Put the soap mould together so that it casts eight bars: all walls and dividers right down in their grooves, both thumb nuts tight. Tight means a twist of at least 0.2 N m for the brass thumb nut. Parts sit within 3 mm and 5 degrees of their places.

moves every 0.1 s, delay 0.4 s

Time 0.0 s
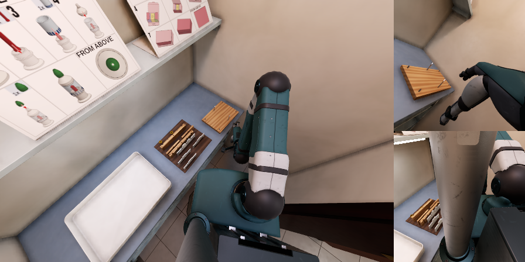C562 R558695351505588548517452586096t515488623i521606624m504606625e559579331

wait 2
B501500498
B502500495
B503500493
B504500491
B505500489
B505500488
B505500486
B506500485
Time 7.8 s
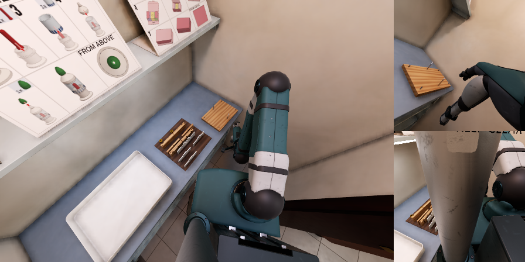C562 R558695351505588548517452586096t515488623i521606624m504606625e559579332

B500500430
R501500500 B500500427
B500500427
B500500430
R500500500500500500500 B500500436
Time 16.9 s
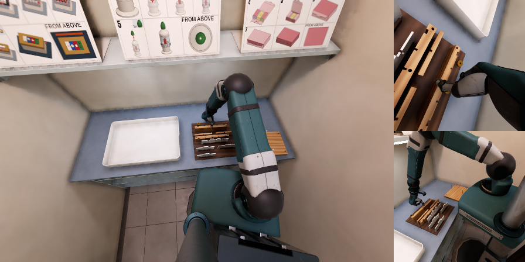C562 R526716388554584510419548535000t564532615i520540614m505536571e531582331

R501508500t501500500
R501517500
R501520500t501499500
R500519499
R500515498t501499500
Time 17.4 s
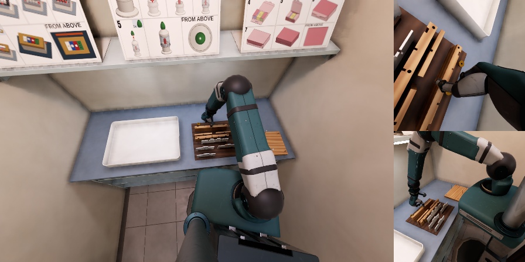C562 R526718388554584510419548535000t564532615i520540614m505536570e531583332

R500510497t501499500
R500504498t501499500
Rt501499500
Rt501499500
Rt501499500i500500499
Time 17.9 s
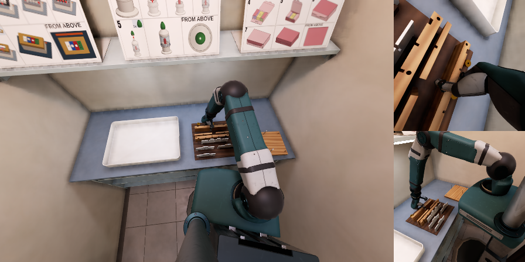C562 R526727388554584510419548535000t566531615i520540614m505536570e531591334

Rt491496503
Rt492495504
Rt491509503
Rt491510502i500500501
Rt491510502
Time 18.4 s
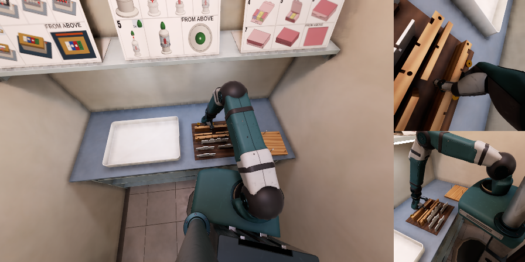C562 R526728387554584510419548535000t567529615i520539613m505536570e530591334

Rt491505502
Rt491505502
Rt491505501
Rt490505502
hold
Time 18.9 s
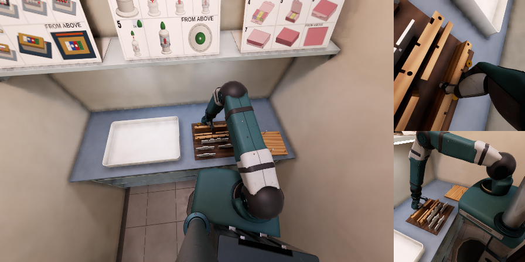C562 R526728387554584510419548535000t554534620i520539614m505536570e530591334

Rt492504502
Rt492505501
hold
R500500500
R500494500
R500486500
R500476500
R500469500
R500463500
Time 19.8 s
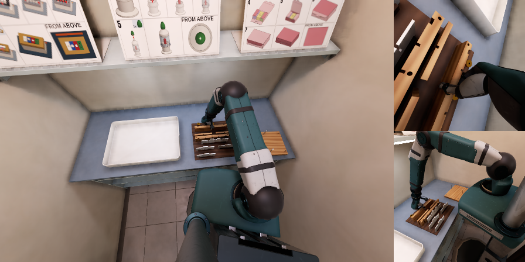C562 R526728387554584510419548535000t553534620i520540614m505536570e530591334

R500462500
R500467500t493502502
R501475500
R501486500t493501502
hold
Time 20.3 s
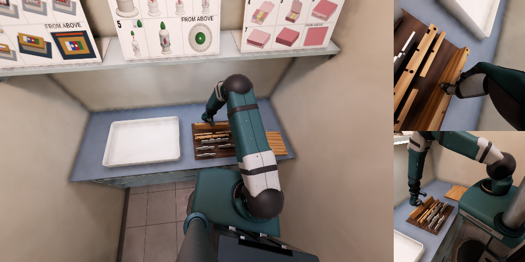C562 R526714387554584510419547535000t551536620i520540615m505536570e531580330

Ri500501500
hold
R502500499
R513499494500500499500
R526498487500499498500
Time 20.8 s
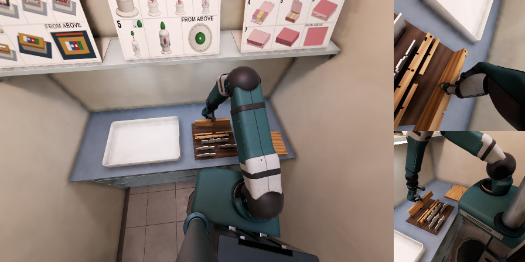C562 R526704387554584510419547535000t551536620i520540615m505536570e532572327

R541497478501498497500
R552497473501498496500
R557497470501499496500
R559497470501499495500
R559497471500498495500
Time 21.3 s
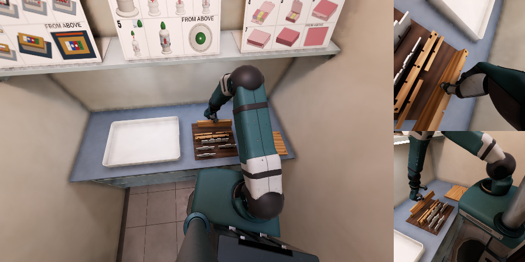C562 R532704384555583510420549534000t551537620i521541615m505536570e535570326

R560498470500498495500
R560498470500498494500
R561498470500498494500
R561498470499499494500
R561498470498499494500
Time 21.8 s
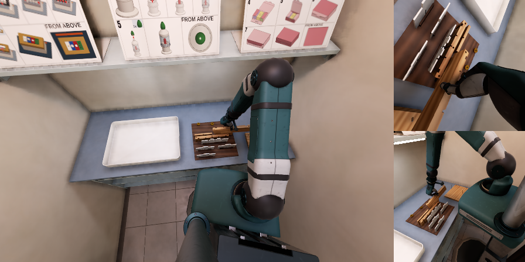C562 R560702369560578514422554533000t551536620i521542615m505536570e550563322

R561498470498499494500
R562499470498499493500
R560499471498498493500
R556500473498499494500
R541506480498499496500
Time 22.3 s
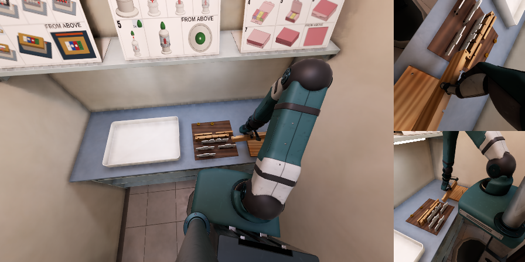C562 R588701355567573515427561531000t551536620i521542615m505536570e569560316

R524512487
R511510494499500499500
hold
hold
hold
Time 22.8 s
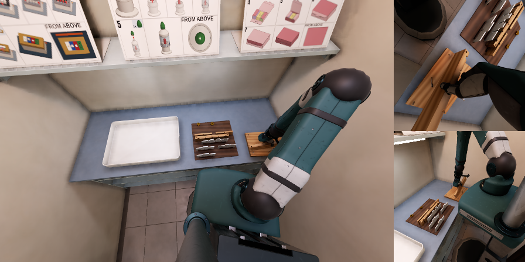C562 R618702340574565515433570526000t551536621i521542615m505536570e585561309

hold
hold
R504499499499498499500
R506498499499497499500
R504498500499497499500
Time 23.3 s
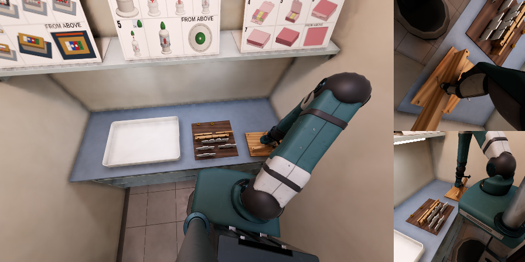C562 R621704339575565515434571526000t551536621i521542616m505536570e588564309

R502499500
hold
hold
hold
R500503499
R500505499
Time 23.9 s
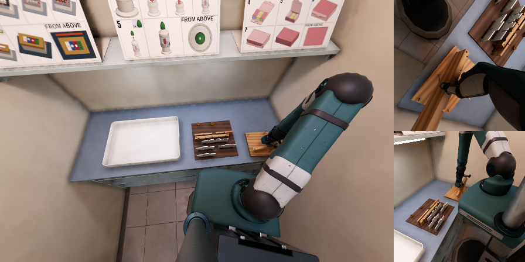C562 R623704339575564517434572522000t551536620i521542616m505536570e588563309

R502504500
R505503500
R507502499
R509502499499500500500
R510503499
R510504498500500499500t497503500i501504503
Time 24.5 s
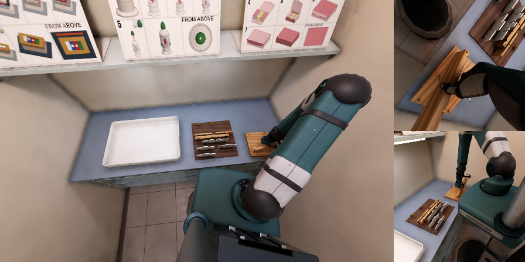C562 R623705339575564516434572522000t551536621i520541615m505536570e589564309

R509504498t501502499i501505503
R509505498t498503500i501505504
R508507498t498502500
R506508498i501507505
R504507499500500500500
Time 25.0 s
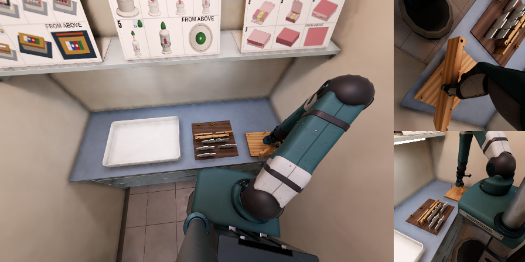C562 R626704339575564516434572522000t546536622i519534610m505536570e591564308

hold
Ri500506505
hold
hold
R502505498502500498500
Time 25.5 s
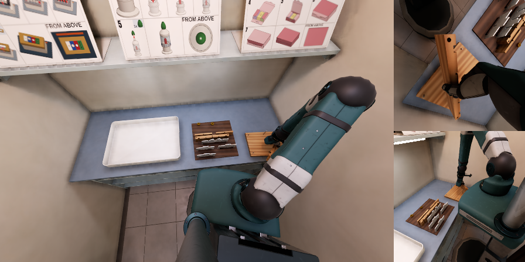C562 R629705339576564515435572522000t545538622i520529606m505536570e592565308

R501505498504500496500
R500505499505499495500
R500505499505499495500
R501505499505500495500
R501504499506500495500
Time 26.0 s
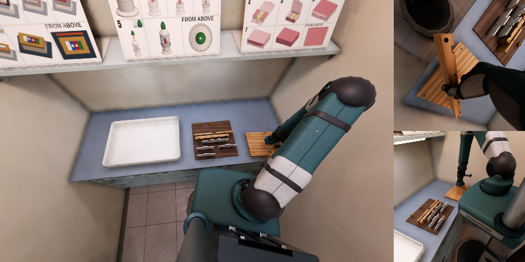C562 R629705339576564515435572522000t545536622i518527604m505536570e592565308

R501504499506500495500
R501504500506500495500
R500505499505500496500
R500504499504500496500
R501504499503500497500
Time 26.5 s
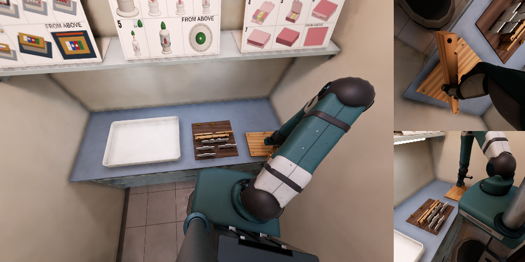C562 R629704338581555522441575529000t545536622i517527604m505536570e593566308

hold
hold
hold
hold
Rm501501504
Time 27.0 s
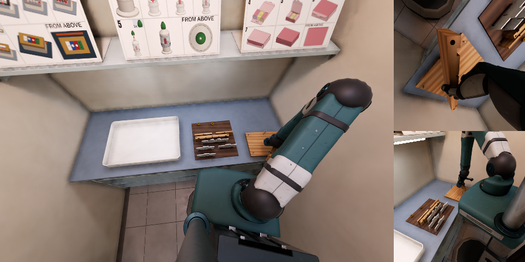C562 R629704338584548526446576536000t545536622i517527604m505536570e593568309

Rt498503500
Ri501505504m501501504
Rt498504500m500501504
Rm500501504
Rm500501504
Rm500501504
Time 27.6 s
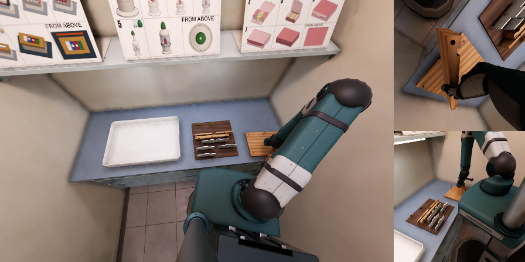C562 R629704338584547526446576536000t545536622i517527604m506537573e593568309

hold
hold
Rm500501504
Rt498504499m500502504
Rm499502504
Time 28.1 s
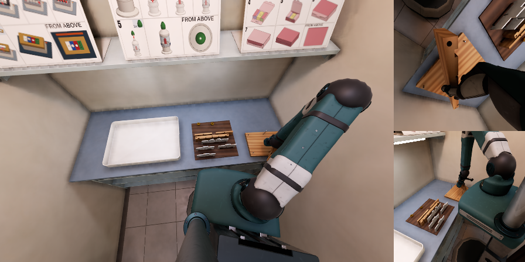C562 R629704338584547526446576536000t544535623i517527604m506538579e593568309

Rm499502504
Ri501504504m500502504
Rm500502504
Rm500502504
Rm500502504
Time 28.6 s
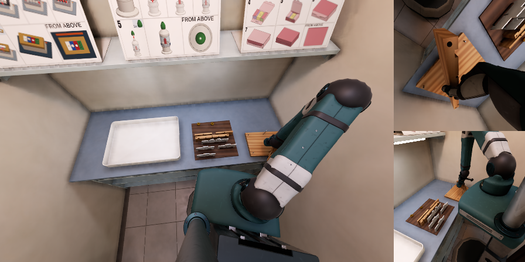C562 R629704338584547526446576536000t543535623i517527604m505541585e593568309

hold
hold
R500504500
hold
hold
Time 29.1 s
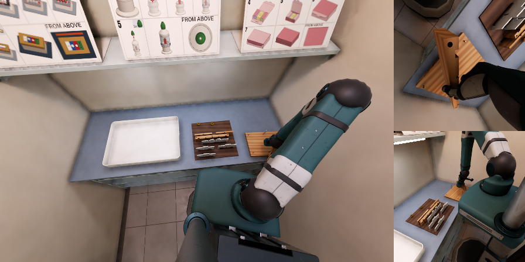C562 R629704338584547526446576536000t543535623i517527604m505544591e593568309

R500504500
hold
hold
hold
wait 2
Rm499508510
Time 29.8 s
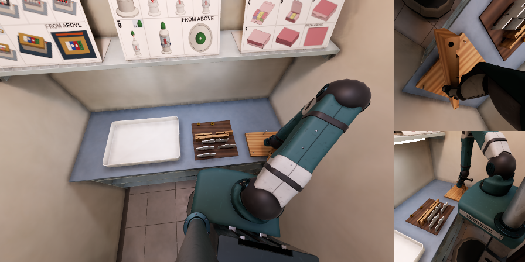C562 R629704338584547526446576536000t543535623i517527604m506544592e594568309

Rt499504500
Rm499507509
Rt499504499m500504506
Rm500502506
Rm500502505
R500504500500500500500
R500504499498500501500
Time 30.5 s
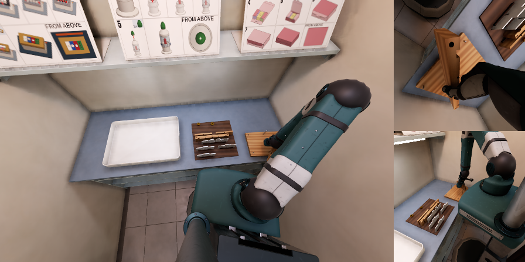C562 R629705338584547526446576536000t542535623i517527604m505551601e594568309

R500503498497500503500
R501503498496500503500
R501503498496500503500
R501504498496500503500
R501504497496500504500
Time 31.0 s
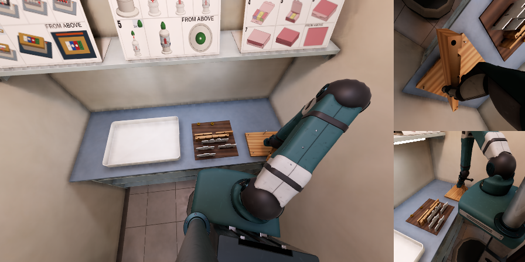C562 R629705338584548525446576535000t542534623i517527604m505554609e594568309

R501503497495500504500
R501503497495500504500
R501503497496500503500
R502503497496500503500
R502503497496500503500
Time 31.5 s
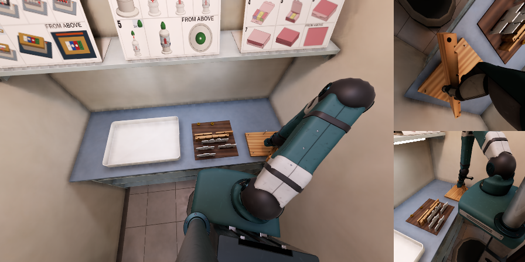C562 R629705337581555521441575529000t543534623i517526603m505554609e593566308

R502503498496500503500
hold
hold
R501503499
hold
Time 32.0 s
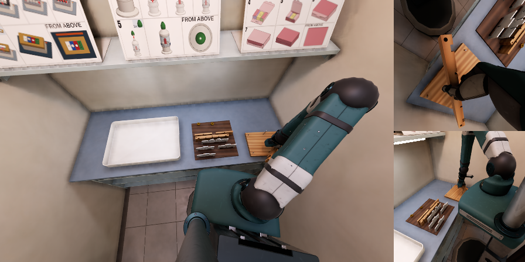C562 R629705335577562516436574523000t543535623i517526603m505554609e593565307

hold
hold
Rt488487501i500501500m500502505
Rt488489500
Rt491489499m500502504
